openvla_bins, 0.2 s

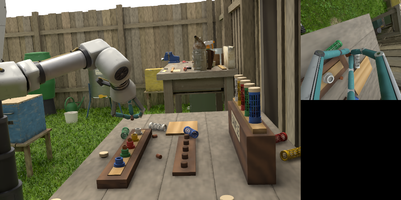R -66 52 1246, 12 51 85, 82 -54 20, 7, tips 0 -11 199, 5 3 197, -11 7 199. Base. Camera 1119, -7 -99 -16

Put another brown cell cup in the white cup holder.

136 131 100 163 131 133 0 128 128 128 128 128 128 128 128 128 128 128 128
